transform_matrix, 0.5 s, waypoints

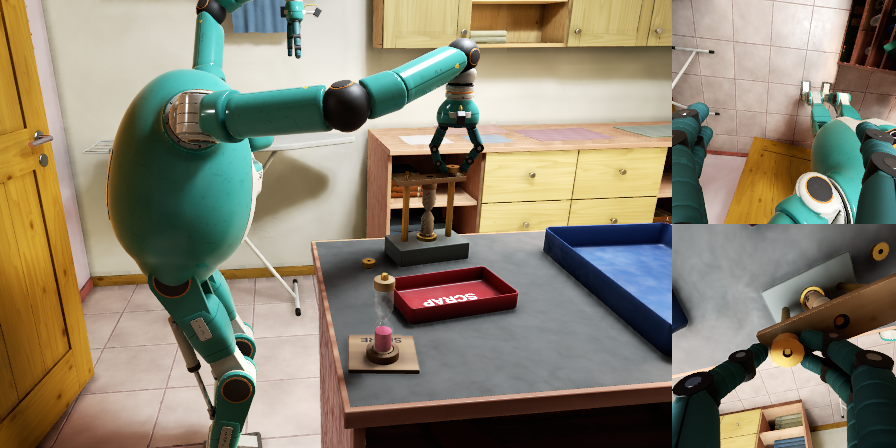R 579 -295 1073, 0 0 -100, -97 25 0, 28, tips 0 -23 145, 12 22 147, -12 22 146. L 289 331 1297, 0 0 -100, 0 -100 0, 126, tips 0 75 145, 12 -74 147, -12 -74 147. Base. Camera 127 -1403 1355, 15 93 -34, 99 -16 -1
right matrix: -0.246 -0.969 0.001 0.579 -0.969 0.246 0.001 -0.295 -0.001 0.000 -1.000 1.073; gripper: 0.028; thumb: 0.000 -0.023 0.145; index: 0.012 0.022 0.147; middle: -0.012 0.022 0.146
left matrix: 1.000 0.000 0.000 0.289 0.000 -1.000 0.001 0.331 0.000 -0.001 -1.000 1.297; gripper: 0.126; thumb: 0.000 0.075 0.145; index: 0.012 -0.074 0.147; middle: -0.012 -0.074 0.147
base: 0.000 0.000 0.000

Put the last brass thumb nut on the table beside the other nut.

right matrix: -0.982 -0.188 0.002 0.578 -0.188 0.982 -0.001 -0.296 -0.002 -0.001 -1.000 1.072; gripper: 0.032; thumb: 0.000 -0.025 0.145; index: 0.012 0.024 0.146; middle: -0.012 0.023 0.146
left matrix: 1.000 0.000 0.001 0.289 0.000 -1.000 0.001 0.331 0.001 -0.001 -1.000 1.297
